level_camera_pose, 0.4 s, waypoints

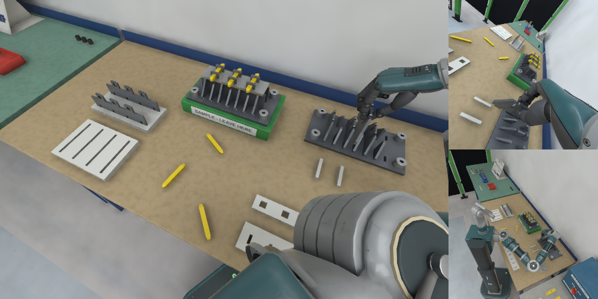R 347 369 351, -9 100 3, -88 -9 47, 1, tips 16 38 125, 24 54 126, 7 55 125, -10 43 56, -22 42 51. Base. Head -35 56. Camera 545, 0 83 56, 100 0 0
R587592338491600503412491547001t500500500i500500500m500500500r500500500l500500500 B500500500 E500500

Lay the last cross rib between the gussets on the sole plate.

R617597341492600503412491547000t503519493i497490496m499491495
